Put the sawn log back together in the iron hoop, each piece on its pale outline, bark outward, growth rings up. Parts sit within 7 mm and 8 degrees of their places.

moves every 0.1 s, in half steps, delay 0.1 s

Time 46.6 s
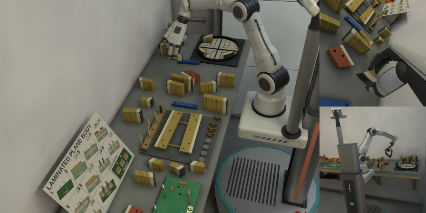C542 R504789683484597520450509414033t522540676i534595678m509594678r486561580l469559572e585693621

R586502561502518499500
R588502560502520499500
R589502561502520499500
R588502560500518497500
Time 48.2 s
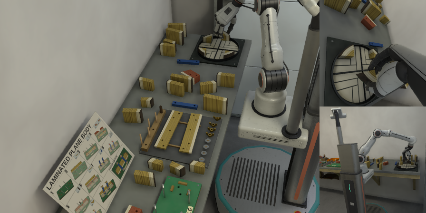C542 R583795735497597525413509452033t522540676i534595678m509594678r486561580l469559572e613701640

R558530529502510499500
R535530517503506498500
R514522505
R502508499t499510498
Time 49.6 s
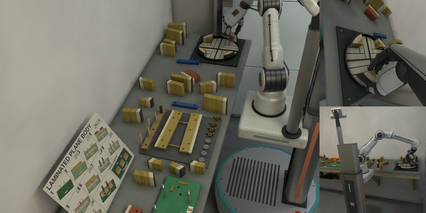C542 R591802739499597525410510457033t521539676i534595678m509593678r486561580l469559572e616704643

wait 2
R499504498498504501500
R497512500497506502500
R501526502497504502500
R506534501
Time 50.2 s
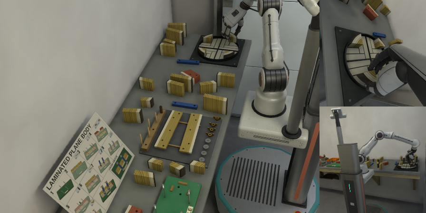C542 R591804740499597524409509459033t521539676i534595678m509593678r486561580l469559572e616706645

R508528501
R508518501
R506506501
hold
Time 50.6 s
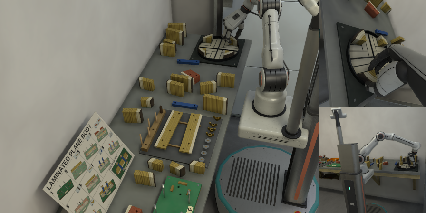C542 R593810740498597523409508459033t521539676i534595678m509594678r486561580l469559572e617708647

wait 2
Rt501505499i500497499m500497499
Rt501500500i500499500m500499500
Rt500499500i500501500m500501500
Rt500499500i500502500m500502500
Rt500498500i500503500m500503500
Rt500497500i500503500m500503500
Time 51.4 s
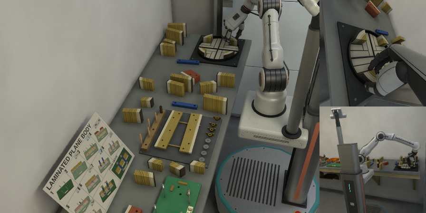C542 R593810740498597523409508459039t521537677i534598678m509597678r486561580l469559572e617708647

Rt500496500i500504500m500504500
Ri500502500r500497504l500499502
Rr500497509l501497508
Rr500497509l501498505
Rr500500503l502497505
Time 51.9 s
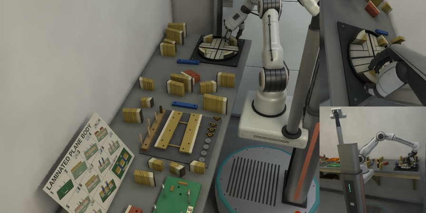C542 R593810740498597523409508459045t521533677i534600678m509600678r486557586l469557577e617708647

Rr500500503l501498504
R500496497r500500503
Rl500500503
R500488497r500500503
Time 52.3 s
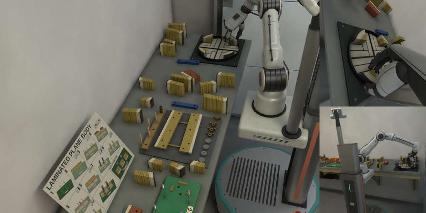C542 R593810740498597523409508459045t521533677i534600678m509600678r486557590l470555582e617708646

R499474498l500501502
R494452492r500500502
R485430476500498500500
R472426454499496498500
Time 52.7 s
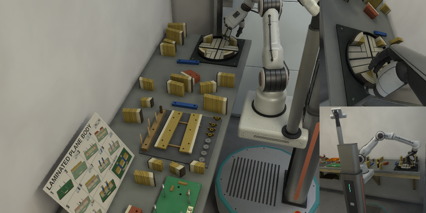C542 R592805740498597524409508459045t521533677i534600678m509600678r486557593l469555584e617706645

R458436432497496500500
R447456417496494501500
R444472409496494501500
R444486405494494499500
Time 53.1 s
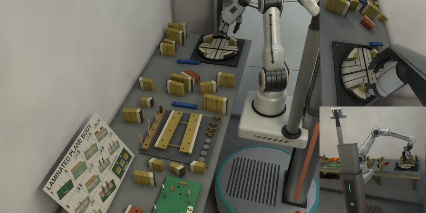C542 R583791724498597523411508456045t521533677i534600678m509600678r486557594l469556584e612692628

R442494403494492499500
R441498402496492501500
R444500402496494501500
R444502402496494501500
